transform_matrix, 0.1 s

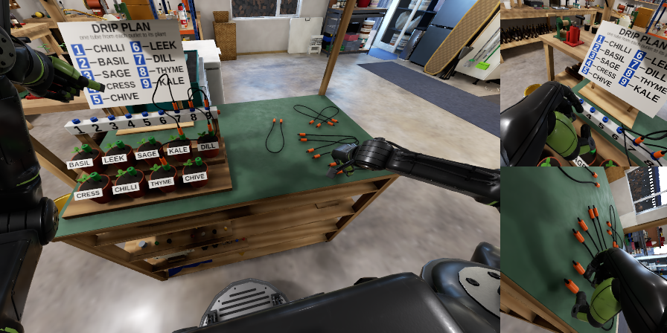R 434 -443 22, 2 -43 -90, 100 5 0, 13, tips 17 27 106, 18 67 108, 6 43 74, -10 40 66, -22 39 59. L 569 254 326, 58 -40 -71, -57 -82 0, 11, tips 17 -28 106, 17 -66 108, 6 -43 74, -10 -41 66, -21 -39 60. Base. Camera 99 -18 493, 65 -14 -74, -21 -98 0
right matrix: -0.049 0.999 0.024 0.434 0.903 0.054 -0.426 -0.443 -0.427 0.001 -0.904 0.022; gripper: 0.013; thumb: 0.017 0.027 0.106; index: 0.018 0.067 0.108; middle: 0.006 0.043 0.074; ring: -0.010 0.040 0.066; little: -0.022 0.039 0.059
left matrix: 0.590 -0.565 0.577 0.569 -0.402 -0.825 -0.398 0.254 0.701 0.003 -0.713 0.326; gripper: 0.011; thumb: 0.017 -0.028 0.106; index: 0.017 -0.066 0.108; middle: 0.006 -0.043 0.074; ring: -0.010 -0.041 0.066; little: -0.021 -0.039 0.060
base: 0.000 0.000 0.000

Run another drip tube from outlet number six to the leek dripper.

right matrix: -0.056 0.998 0.026 0.431 0.903 0.061 -0.426 -0.444 -0.427 0.000 -0.904 0.018; gripper: 0.014; thumb: 0.017 0.026 0.106; middle: 0.006 0.043 0.073; little: -0.021 0.039 0.060
left matrix: 0.590 -0.565 0.577 0.569 -0.400 -0.825 -0.399 0.254 0.701 0.004 -0.713 0.326; thumb: 0.017 -0.029 0.106; index: 0.017 -0.065 0.108; middle: 0.006 -0.043 0.073
